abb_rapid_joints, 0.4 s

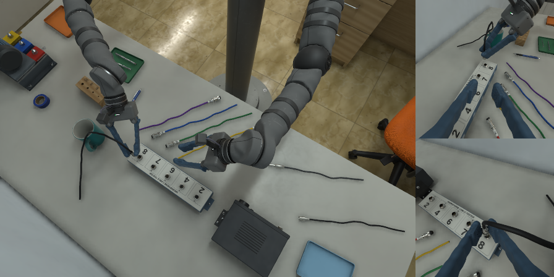R joints 63 56 -72 98 70 -56 47, 684 -288 119, 65 21 -73, 28 -96 -2, 13. L joints 63 0 -36 48 -128 92 81, 683 -110 173, 2 -80 -60, -99 8 -14, 30. Camera 869 40 897, -32 -11 -94, -18 98 -5
T_ROB_R: MoveAbsJ [63.1,56.3,-71.7,98.3,69.8,-56.4,47.1], vmax, fine, tool0;
T_ROB_R: g_MoveTo 13.1;
T_ROB_L: MoveAbsJ [62.8,0.2,-36.4,48.3,-127.5,91.5,81.1], vmax, fine, tool0;
T_ROB_L: g_MoveTo 30.4;

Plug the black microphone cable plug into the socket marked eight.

T_ROB_R: MoveAbsJ [60.1,54.7,-72.2,99.9,58.7,-58.4,58.4], vmax, fine, tool0;
T_ROB_R: g_MoveTo 0.0;
T_ROB_L: MoveAbsJ [62.8,0.2,-36.4,48.4,-127.6,91.6,81.1], vmax, fine, tool0;
